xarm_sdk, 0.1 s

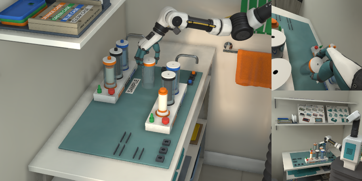R 556 -480 978, 0 0 -100, 100 4 0, 50, tips 15 13 124, 25 79 125, 6 78 125, -10 40 60, -21 39 55. Base. Camera 1284 1123 1889, -33 -79 -51, -92 39 -1
arm.set_servo_cartesian([555.9, -480.4, 978.5, -180.0, 0.3, 92.4])
arm.set_gripper_position(444)
arm.move_thumb(15.0, 13.5, 124.3)
arm.move_index(24.6, 78.9, 125.3)
arm.move_middle(6.5, 78.4, 125.1)
arm.move_ring(-9.6, 40.0, 60.4)
arm.move_little(-21.0, 39.4, 54.9)
base.move(0.0, 0.0, 0.0)

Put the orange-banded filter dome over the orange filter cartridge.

arm.set_servo_cartesian([549.6, -462.7, 1033.5, -179.9, 0.2, 97.4])
arm.set_gripper_position(315)
arm.move_thumb(17.0, 42.1, 118.3)
arm.move_index(22.9, 64.6, 123.2)
arm.move_middle(6.2, 64.0, 121.2)
arm.move_ring(-9.6, 41.0, 57.4)
arm.move_little(-21.0, 40.4, 52.9)
base.move(0.1, 0.0, 0.0)
